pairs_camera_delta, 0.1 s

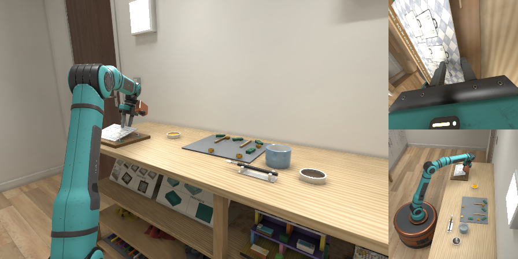R -404 -19 1304, -18 98 -3, 59 13 80, 36. Base. Camera 1180, -2 -97 -23

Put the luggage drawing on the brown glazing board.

position x=+1 y=+13 z=+5 rotation rx=-0.4 ry=-0.1 rz=+0.4 grip=-1 | base forward=+0 left=+0 turn_left=+0.0
